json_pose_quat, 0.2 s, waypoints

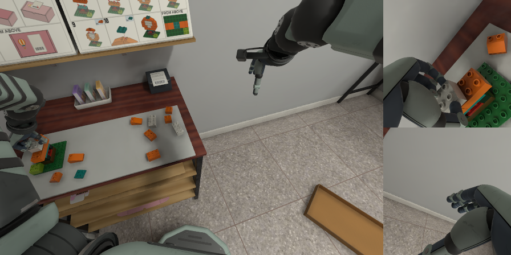R 549 -116 1104, 0 0 -100, 100 0 0, 81, tips 13 -10 103, 18 89 104, 3 90 105, -11 90 102. L 353 611 889, 3 -6 -100, 44 -89 7, 17, tips 14 -19 90, 14 -59 92, 5 -38 53, -8 -36 47. Base. Camera 128 11 1399, 60 8 -79, 14 -99 0
{"right": {"position": [0.549, -0.116, 1.104], "rotation": [0.000, -0.707, -0.707, 0.001], "gripper": 0.081, "thumb": [0.013, -0.010, 0.103], "index": [0.018, 0.089, 0.104], "middle": [0.003, 0.090, 0.105], "ring": [-0.011, 0.090, 0.102]}, "left": {"position": [0.353, 0.611, 0.889], "rotation": [0.033, 0.973, 0.228, 0.005], "gripper": 0.017, "thumb": [0.014, -0.019, 0.090], "index": [0.014, -0.059, 0.092], "middle": [0.005, -0.038, 0.053], "ring": [-0.008, -0.036, 0.047]}, "base": [0.000, 0.000, 0.000]}

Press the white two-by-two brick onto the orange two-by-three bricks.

{"right": {"position": [0.550, -0.116, 1.104]}, "left": {"position": [0.352, 0.611, 0.881], "rotation": [0.036, 0.973, 0.228, 0.004], "gripper": 0.001, "thumb": [0.015, -0.032, 0.086], "index": [0.017, -0.045, 0.086]}}
